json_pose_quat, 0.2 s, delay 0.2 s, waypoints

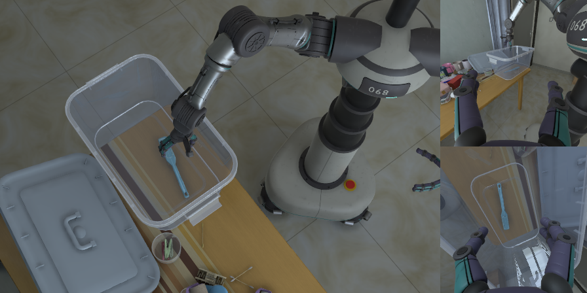R 289 -474 254, 14 -19 -97, 49 -84 23, 65, tips 0 -39 96, 8 38 97, -8 38 97. L 286 105 328, -8 -99 -7, -99 9 -11, 83, tips 0 50 96, 8 -49 97, -8 -49 97. Camera 818 -311 1611, -38 -4 -93, -14 99 2
{"right": {"position": [0.289, -0.474, 0.254], "rotation": [0.110, 0.958, 0.262, 0.044], "gripper": 0.065, "thumb": [0.000, -0.039, 0.096], "index": [0.008, 0.038, 0.097], "middle": [-0.008, 0.038, 0.097]}, "left": {"position": [0.286, 0.105, 0.328], "rotation": [0.476, 0.466, -0.563, 0.488], "gripper": 0.083, "thumb": [0.000, 0.050, 0.096], "index": [0.008, -0.049, 0.097], "middle": [-0.008, -0.049, 0.097]}}

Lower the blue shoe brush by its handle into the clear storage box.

{"right": {"position": [0.289, -0.475, 0.258], "gripper": 0.066, "index": [0.008, 0.039, 0.097]}, "left": {"position": [0.286, 0.105, 0.329]}}
